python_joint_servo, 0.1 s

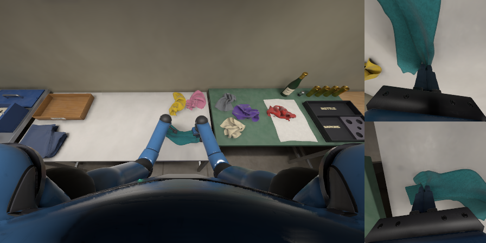R joints -14 8 79 0 -87 -1, 472 -118 77, 0 0 -100, -25 97 0, 4. L joints -15 12 74 -13 -79 65, 522 145 76, 16 18 -97, -75 67 0, 4. Torso joints 841. Base. Head 0 60. Camera 97 0 950, 50 0 -87, 0 -100 0
right.servo_j([-0.242, 0.142, 1.385, 0.002, -1.524, -0.015])
right.gripper.move(0.004)
left.servo_j([-0.266, 0.201, 1.284, -0.222, -1.381, 1.140])
left.gripper.move(0.004)
torso.move(0.841)
base.move(0.000, 0.000, 0.000)
head.move(0.001, 1.048)

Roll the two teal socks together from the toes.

right.servo_j([-0.235, 0.185, 1.312, 0.001, -1.493, -0.023])
right.gripper.move(0.002)
left.servo_j([-0.259, 0.244, 1.210, -0.225, -1.346, 1.140])
left.gripper.move(0.006)
